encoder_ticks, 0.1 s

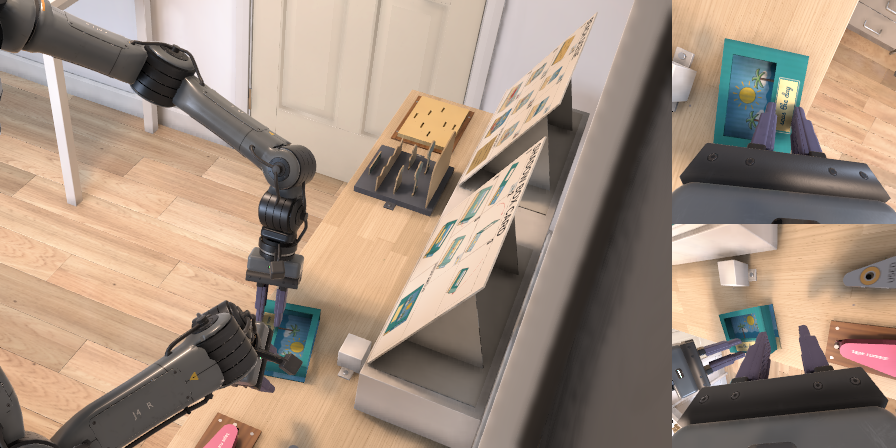R joints 23 35 -38 103 -62 -44 -51, 488 -133 111, 37 31 -88, -27 -87 -42, 40. L joints 57 17 -78 61 -67 -6 -163, 505 40 52, -11 -36 -93, -96 29 0, 23. Torso joints 607. Base. Camera 389 -996 1220, 16 73 -66, 99 -13 9
2308,2448,1618,3219,1348,1550,1463,40,2701,2243,1160,2737,1283,1976,194,23,607,0,0,2048

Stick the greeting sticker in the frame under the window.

2308,2448,1618,3219,1348,1550,1463,40,2704,2241,1158,2732,1281,1980,188,38,607,0,0,2048
